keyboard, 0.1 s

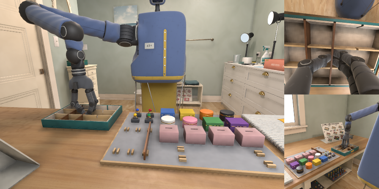R -276 263 690, 5 100 -1, 99 -5 -13, 0, tips 0 -11 177, 15 11 178, -15 11 178. Base. Camera 1059, -1 26 97, 100 2 0

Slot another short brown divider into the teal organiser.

> z4 thumb 0 -1 0 index 0 1 0 middle 0 1 0
